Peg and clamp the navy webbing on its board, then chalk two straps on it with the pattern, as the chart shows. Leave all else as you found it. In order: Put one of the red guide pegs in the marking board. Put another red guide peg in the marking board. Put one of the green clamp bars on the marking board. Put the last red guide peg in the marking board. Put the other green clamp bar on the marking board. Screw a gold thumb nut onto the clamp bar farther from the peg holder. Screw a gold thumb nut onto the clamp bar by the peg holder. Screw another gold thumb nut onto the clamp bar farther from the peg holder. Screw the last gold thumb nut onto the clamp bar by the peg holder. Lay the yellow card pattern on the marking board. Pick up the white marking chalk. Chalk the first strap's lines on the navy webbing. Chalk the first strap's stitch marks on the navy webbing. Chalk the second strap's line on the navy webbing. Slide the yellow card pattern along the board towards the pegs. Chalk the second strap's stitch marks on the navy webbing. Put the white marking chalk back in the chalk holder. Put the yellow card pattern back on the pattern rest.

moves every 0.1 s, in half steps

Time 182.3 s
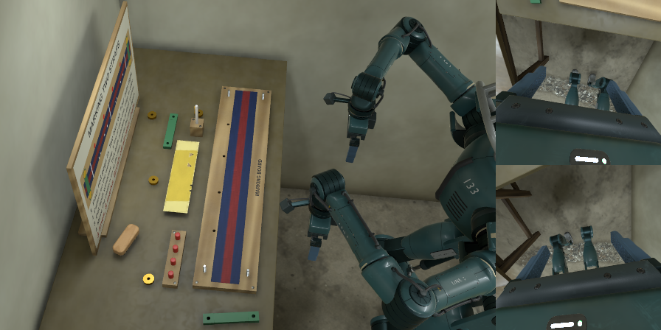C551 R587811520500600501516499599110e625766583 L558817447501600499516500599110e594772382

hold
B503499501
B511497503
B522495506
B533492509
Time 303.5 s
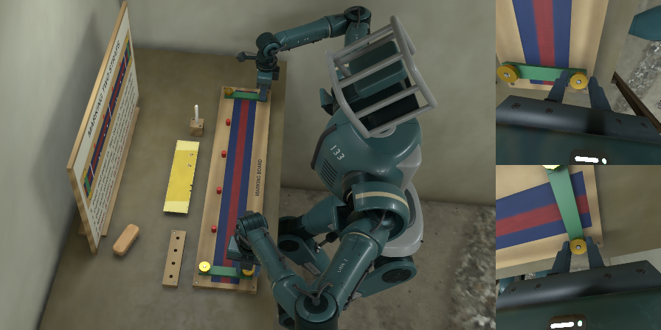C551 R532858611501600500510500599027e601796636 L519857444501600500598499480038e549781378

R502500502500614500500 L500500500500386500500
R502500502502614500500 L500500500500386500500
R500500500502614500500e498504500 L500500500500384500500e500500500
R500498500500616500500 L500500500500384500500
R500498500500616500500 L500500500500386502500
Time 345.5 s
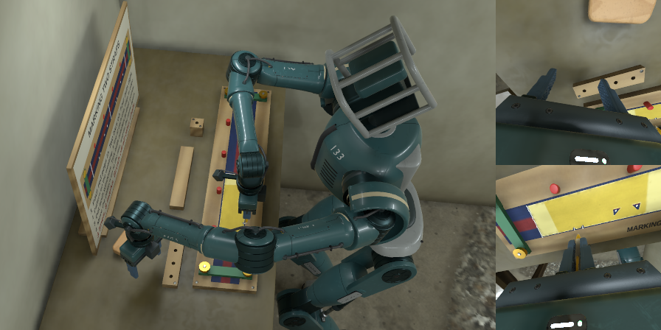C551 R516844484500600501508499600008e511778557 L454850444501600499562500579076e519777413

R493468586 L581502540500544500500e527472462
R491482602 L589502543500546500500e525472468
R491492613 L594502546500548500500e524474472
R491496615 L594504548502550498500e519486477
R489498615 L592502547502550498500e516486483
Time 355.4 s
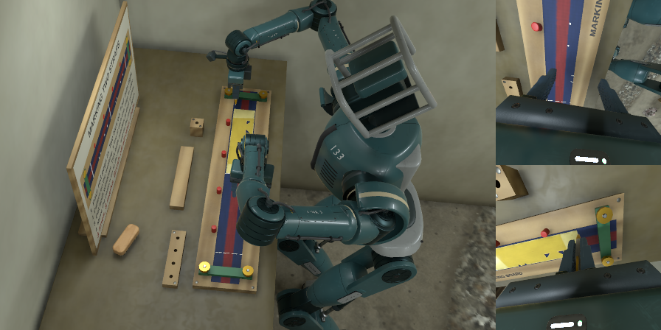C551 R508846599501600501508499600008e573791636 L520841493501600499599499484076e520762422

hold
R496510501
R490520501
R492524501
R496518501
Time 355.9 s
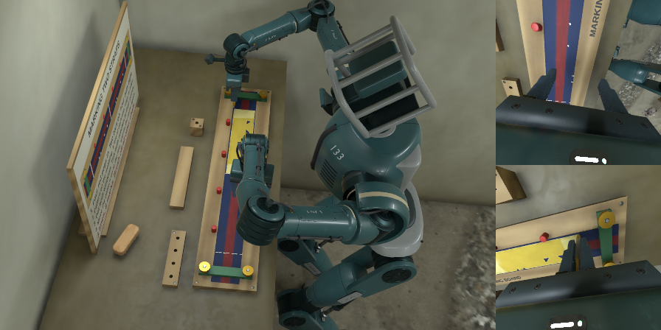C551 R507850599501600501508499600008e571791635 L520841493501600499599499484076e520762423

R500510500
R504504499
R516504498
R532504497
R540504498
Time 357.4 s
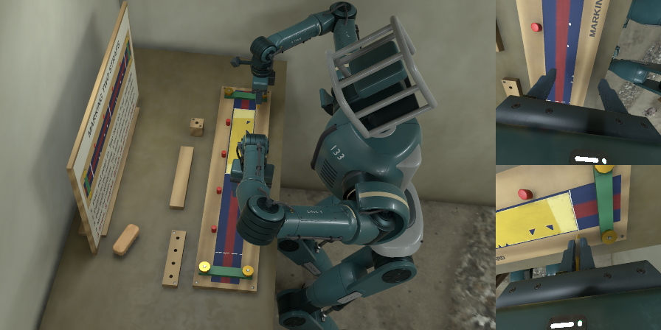C551 R527849596501600501508499600008e589794637 L520841493501600499599499484076e520762423

R476482459
R468488446
R465494443
R472496452e438482491 Le500500500
R481498467
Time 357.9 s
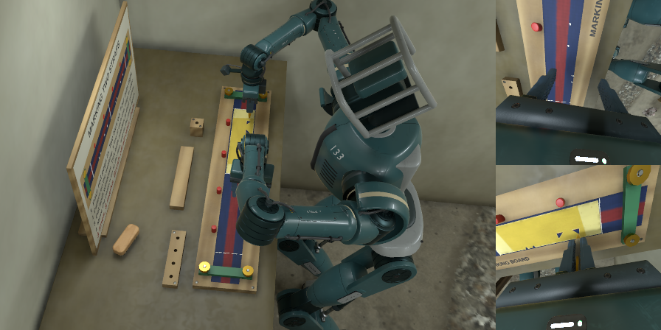C551 R519847584501600501508499600008e573791636 L520841493501600499599499484076e520762423

R489498483
hold
hold
hold
R503510504
R505518509
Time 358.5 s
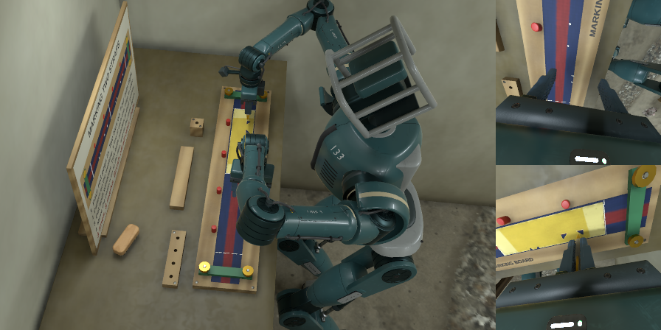C551 R518847583501600501508499600008e570790635 L520841493501600499599499484076e520762423

R505520507
R503518504
R501512504
R501504506
R499504504
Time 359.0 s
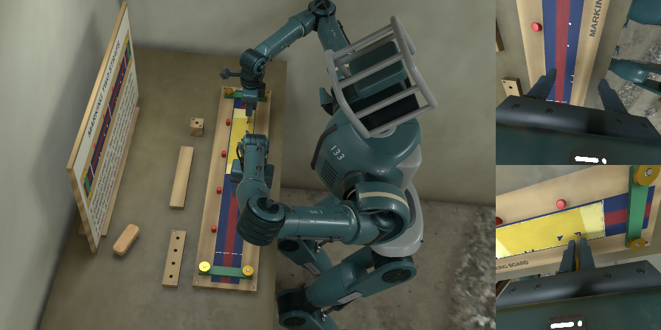C551 R519850584501600501508499600008e572791635 L520841493501600499599499484076e520762423

R496504501
R497504496500500500500
R501502496
R502496498
R502490498
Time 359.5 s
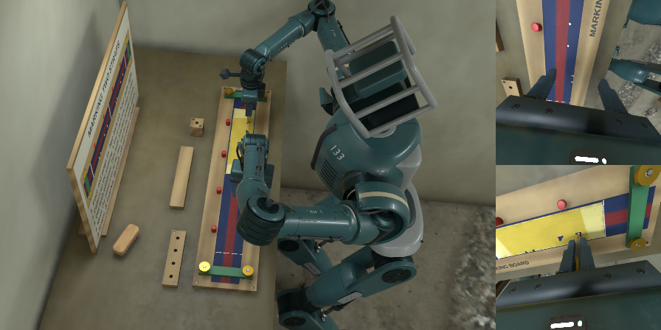C551 R519850584501600501508499600008e572791635 L520841493501600499599499484076e520762423

R499488480
R498490460
R496498450
R497504452
R497512470
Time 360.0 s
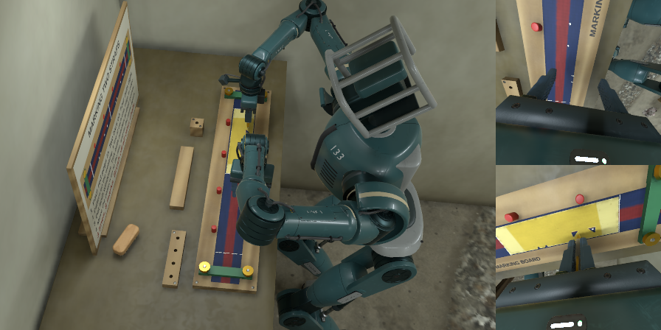C551 R518849574501600501508499600008e563789633 L520841493501600499599499484076e520762423

R498514488
R500510502
R501504506
R499504504
R496502501
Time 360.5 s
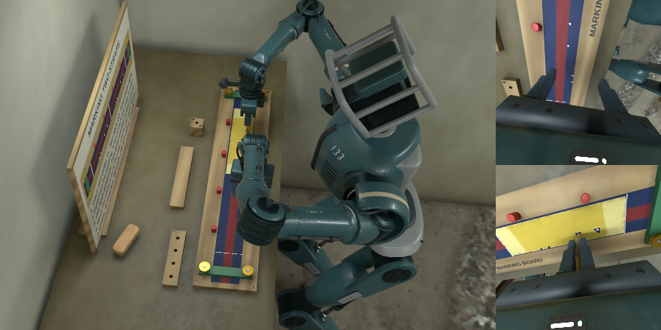C551 R518850573500600501508499600008e562789633 L520841493501600499599499484076e520762423

R500502498
R504502497
R504496497
R502490498
R502488484e485488492
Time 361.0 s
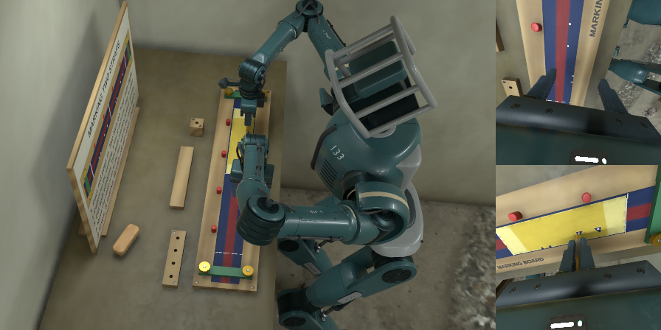C551 R518849573501600501508499600008e562789633 L520841493501600499599499484076e520762423

R504490463e470482488
R509494438 Le503494504
R511498424
R509502428
R508508446
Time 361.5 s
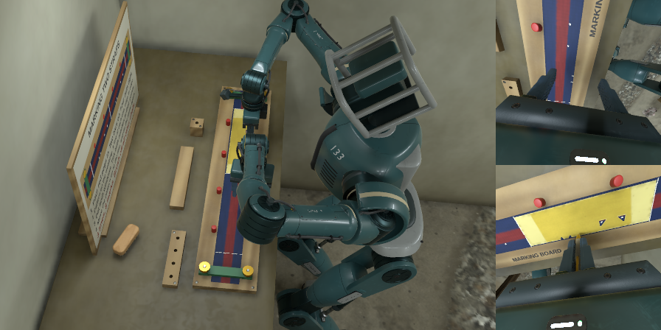C551 R519848558500600501508499600008e548785626 L520841493501600499599499484076e520761423

R504512471
R502514490
R500510500
R502504502
R508502501
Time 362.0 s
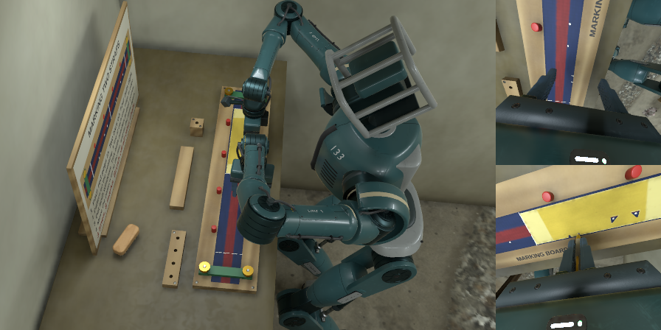C551 R520850554500600501508499600008e545785624 L520841493501600499599499484076e520761423

R516502500
R514496500
R506490497
R491490481
R481496467
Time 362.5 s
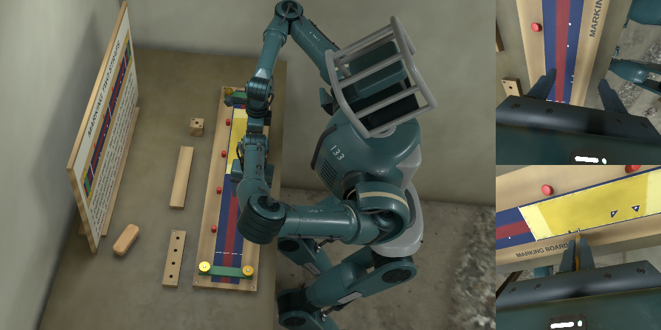C551 R522849553500600501508499600008e544785623 L520841493501600499599499484076e520761423

R484506472
R492512489
R500510500
R502504502
R510502500
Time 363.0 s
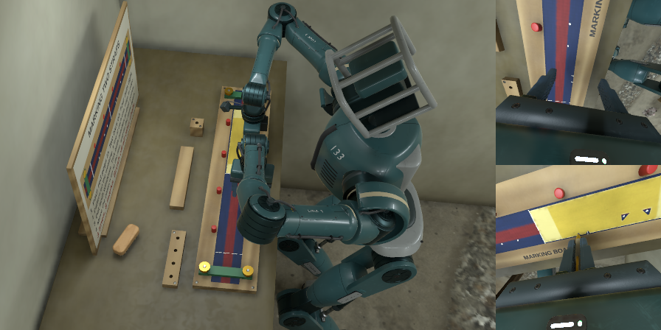C551 R520850549500600501508499600008e540785620 L520841493501600499599499484076e520761423

R516502500
R514496500
R508490501
hold
R500496500
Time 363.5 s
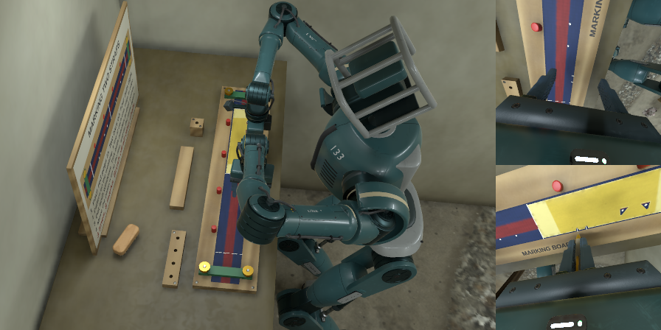C551 R522849549500600501508499600008e541785621 L520841493501600499599499484076e520761423

hold
hold
R496490503
R489480506
R472472516
R454472527
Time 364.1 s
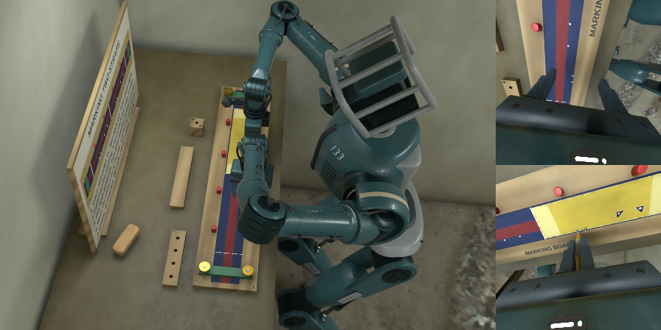C551 R519845551500600501508499600008e542784621 L520841493501600499599499484076e520761423

R433478538e513490508
R420486547e509492505
R413490552
R413494552
R411496552
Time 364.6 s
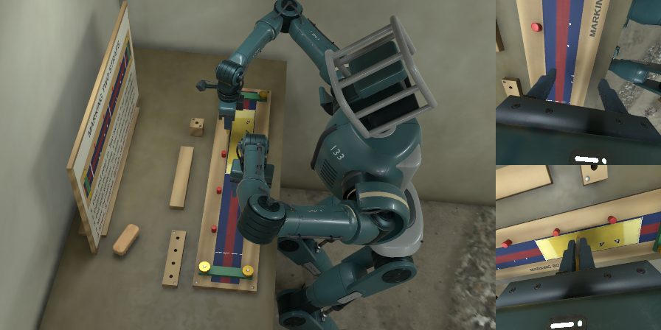C551 R502842561501600501508499600008e543783622 L520841493501600499599499484076e520761423

R410496550
R416496547
R424496544
R444496533
R463496522
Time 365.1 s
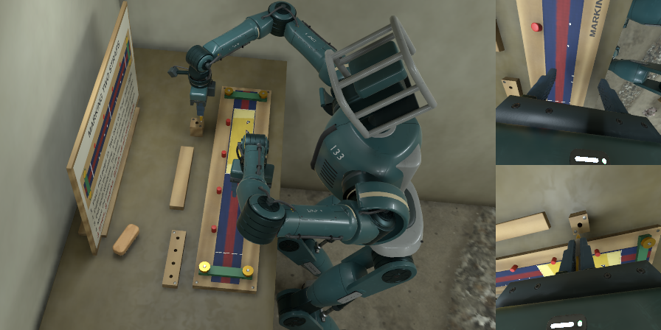C551 R481841574501600501508499600008e539784619 L520841493501600499599499484076e520761423

R481498509
R492500503
hold
hold
R500506500
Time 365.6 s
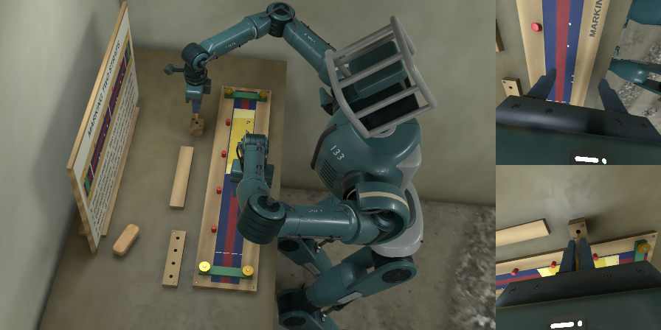C551 R477840576501600501508499600008e538784618 L520841493501600499599499484076e520761423

R500512500e500498500
R502518500e500498500
R502522500
R500528500
R500534500
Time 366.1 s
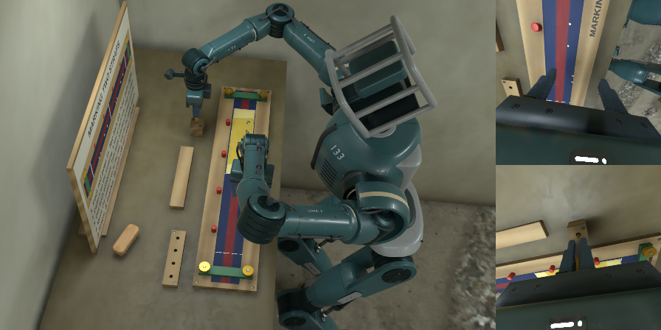C551 R477846576501600501508499600008e538784618 L520841493501600499599499484076e520761423

R500538500
R500536500
R500530500
R500522500
R500512500
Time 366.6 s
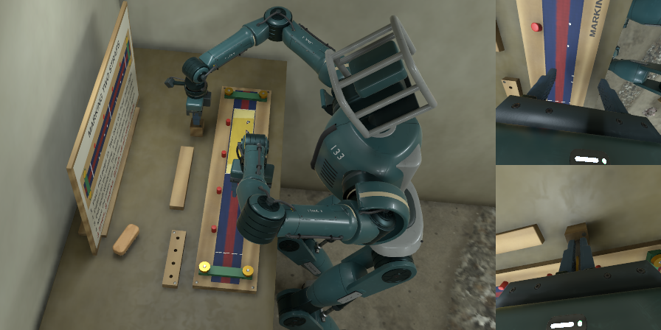C551 R478854576501600501508499600008e537788618 L520841493501600499599499484076e520761423

R500504500
hold
hold
R500500500500500500522
hold
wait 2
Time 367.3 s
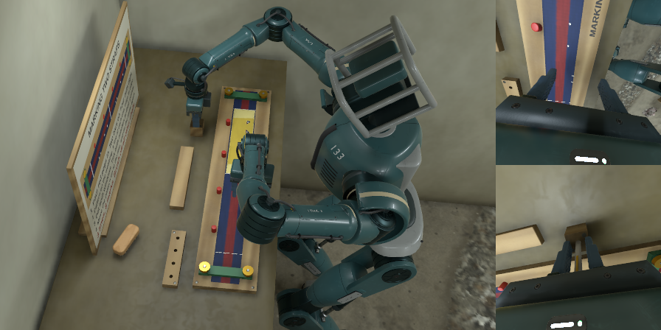C551 R478854576501600501508499600029e537788618 L520841493501600499599499484076e520761423

hold
hold
R506498499
R514494498
R528490496500508500510
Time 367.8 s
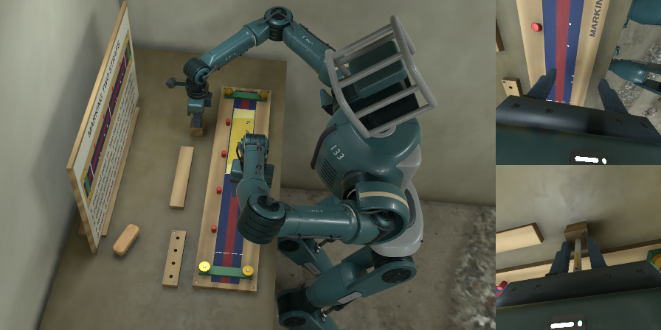C551 R479854576501600501508499600030e538788619 L520841493501600499599499484076e520761423

R544486493500518500500
R553488490500536500514
R554492486500556500500
R554498482500572500509
R552500482500580498500e518496511
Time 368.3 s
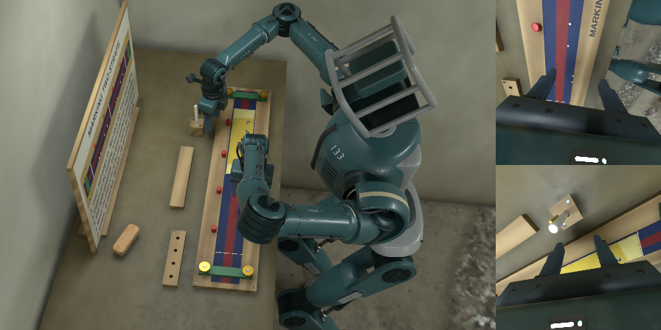C551 R491851573500600501544499590057e544787624 L520841493501600499599499484076e520761423

R554502480500582498509e518492511
R554500480500582498500
R554500480500584500509
R552500480500584500500
R550504482500580498503
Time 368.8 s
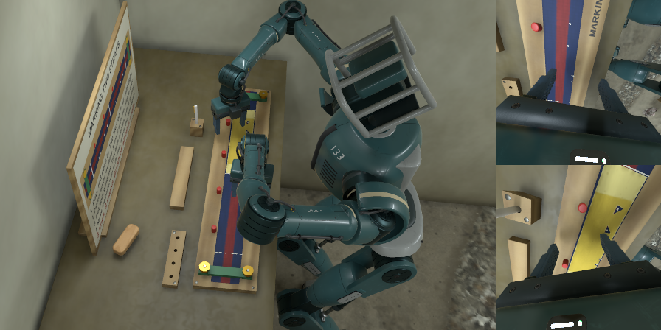C551 R504851568500600501590499543075e549787626 L520841493501600499599499484076e520761423

R546506483500574498500
R536506486500558500500
R523506490500538500500
R511506494498520500500
hold
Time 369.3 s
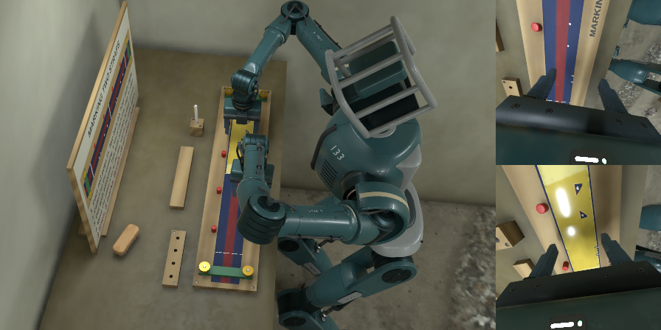C551 R513853564501600500600499493078e550788627 L520841493501600499599499484076e520761423

R502502500500502500500
hold
hold
R500510500500500500497
R498520500
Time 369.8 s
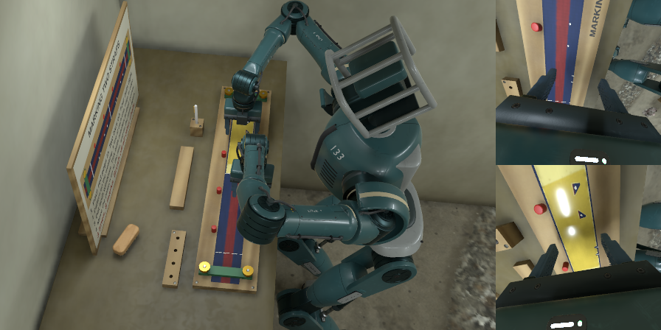C551 R513854564501600500600499492075e550788627 L520841493501600499599499484076e520761423

R498526500e493502495
R500526500
R500524500
R500520500
R500512500
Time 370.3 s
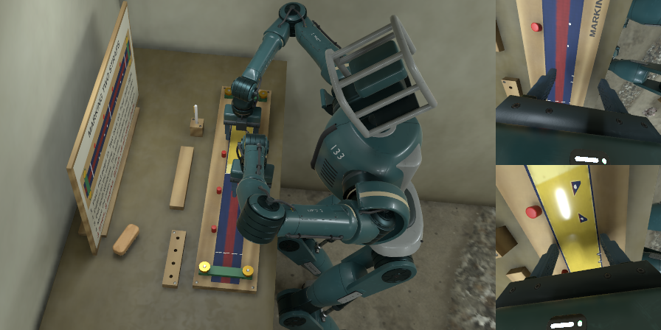C551 R513860564501600500600499492075e549790627 L520841493501600499599499484076e520761423

R500508500
hold
hold
R500500500500500500497
hold
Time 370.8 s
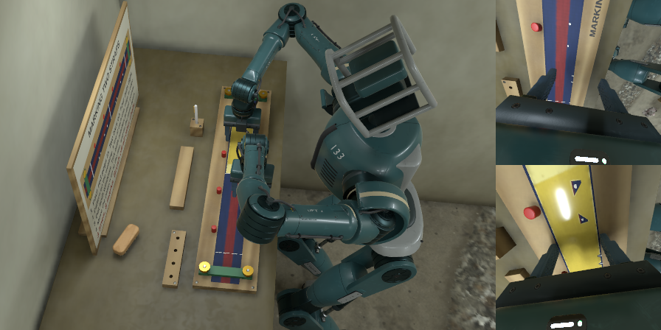C551 R513861564501600500600500492075e549790627 L520841493501600499599499484076e520761423

hold
R500500500500500500497
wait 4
R500490500500500500496
R500478500500500500509
R497460496500500500497
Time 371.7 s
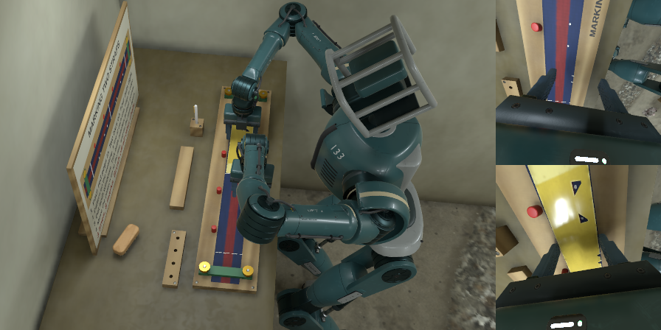C551 R513858564500600501600500492070e550789627 L520841493501600499599499484076e520761423

R492452487
R480454465
R467466444
R454482424e422476439
R444494413
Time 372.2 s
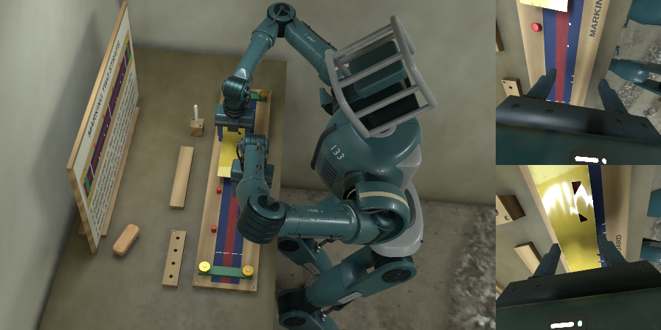C551 R505849551500600501600500492068e539785620 L520841493501600499599499484076e520761423

R436498411
R431500419
R419502433
R407502447
R400504456
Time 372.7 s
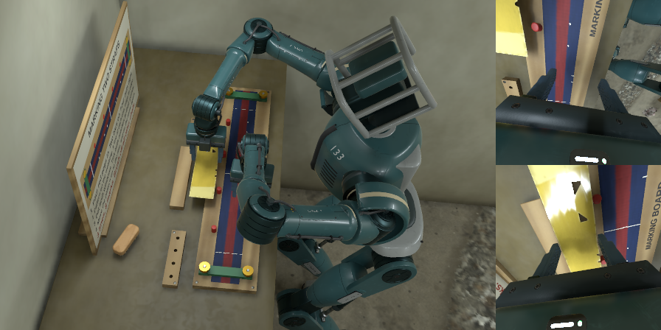C551 R484849533501600501600499492068e521784599 L520841493501600499599499484076e520761423

R402508464
R421520472
R442530480
R468532491
R486526500
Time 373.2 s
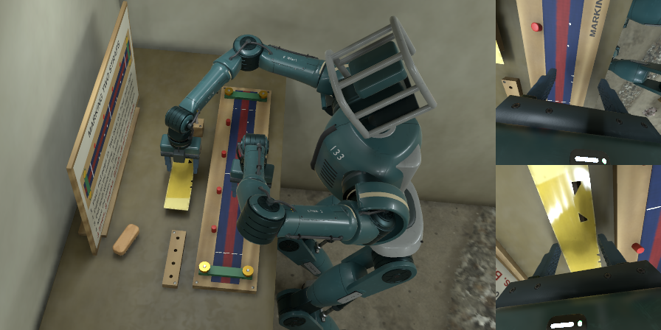C551 R469855528501600501600499492068e514789585 L520841493501600499599499484076e520761423

R496514501
hold
hold
R500500502
hold
hold
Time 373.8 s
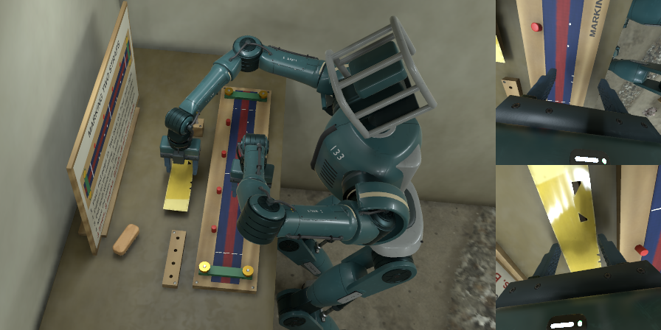C551 R468856528500600501600500492068e514789585 L520841493501600499599499484076e520761423

R500510500
R500518500
R500520500
R500516500
R500512500500500500496
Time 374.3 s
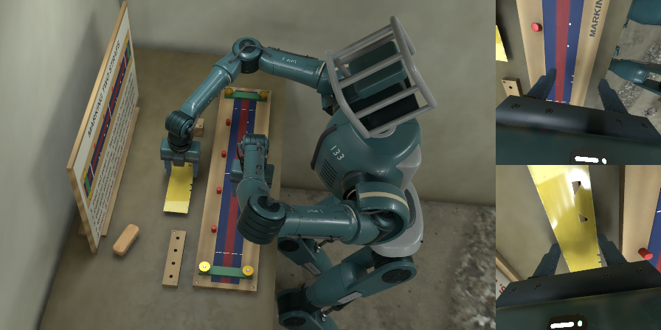C551 R468860528500600501600500492069e514791585 L520841493501600499599499484076e520761423

R500510500500500500509
hold
R500506500500500500509
hold
hold
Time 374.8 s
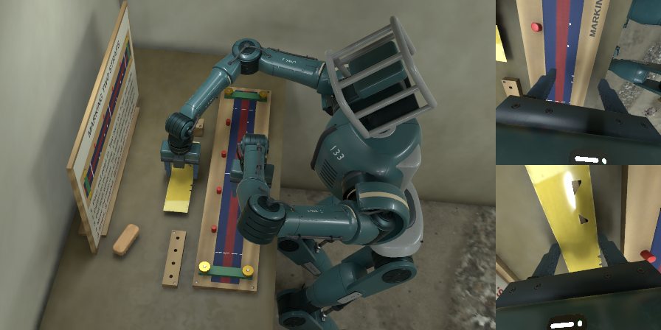C551 R468861528500600501600500492069e514792585 L520841493501600499599499484076e520761423

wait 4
R500498500
hold
hold
hold
R498500500500500500512
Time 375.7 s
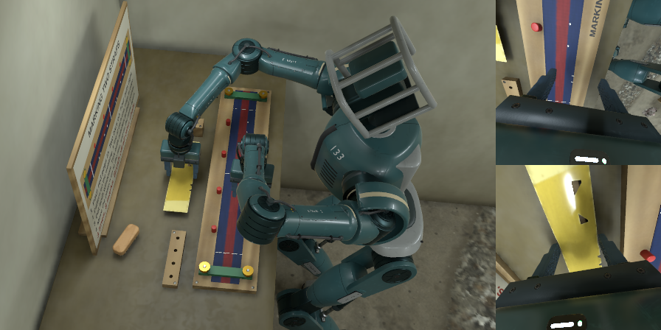C551 R468861528500600501600500492069e514792585 L520841493501600499599499484076e520761423

hold
hold
hold
R502496500
R502486500
R505472503
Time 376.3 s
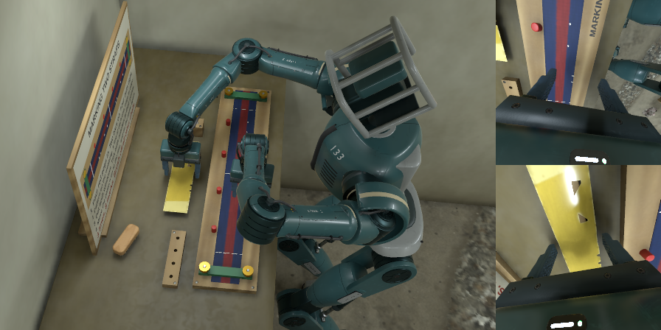C551 R468860528500600501600500492081e514791585 L520841493501600499599499484076e520761423

R509460509e506470513
R523454521e512468528
R540454536
R556460550
R566466559500500498500
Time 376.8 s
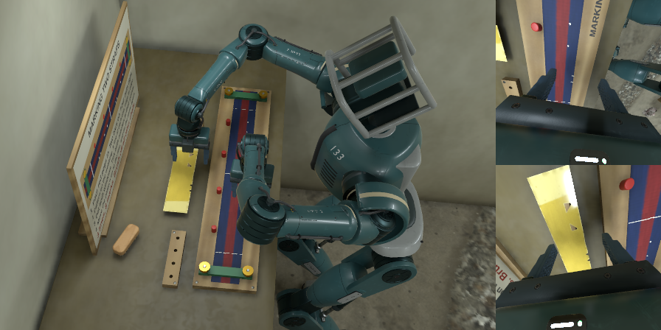C551 R475850533500600501600500492081e519784595 L520841493501600499599499484076e520761423

R572472564
R574474564
R572474562
R568476559
R556480548
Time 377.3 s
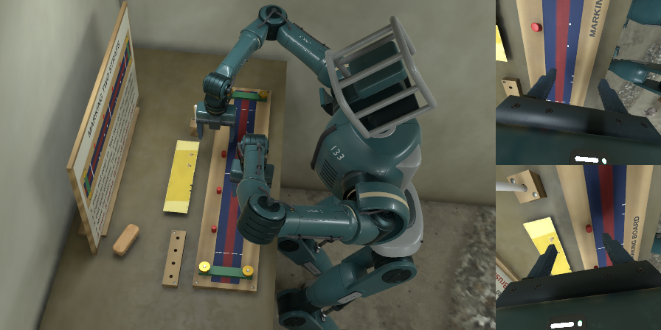C551 R495842550500600500600500492081e533782614 L520841493501600499599499484076e520761423

R540486534
R523492519
hold
hold
hold
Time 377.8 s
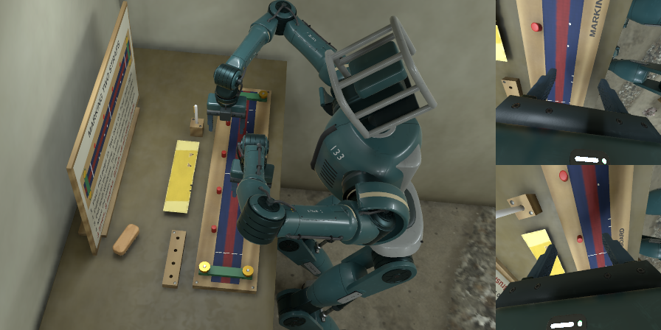C551 R501840555501600500600499492081e539782619 L520841493501600499599499484076e520761423

hold
hold
hold
hold
hold
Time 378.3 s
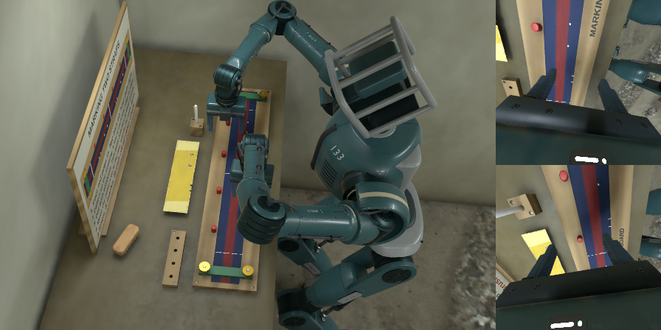C551 R501840555501600500600499492081e539782619 L520841493501600499599499484076e520761423

hold
hold
hold
hold
hold
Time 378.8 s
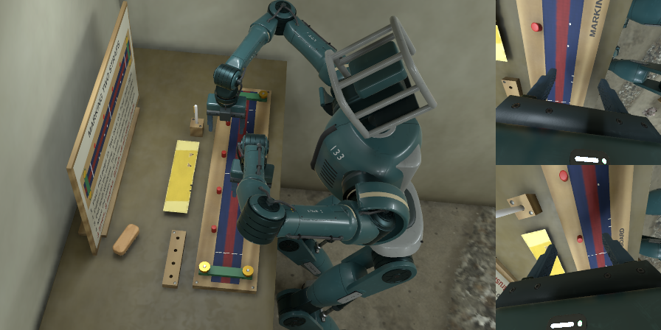C551 R501840555501600500600499492081e539782619 L520841493501600499599499484076e520761423

done
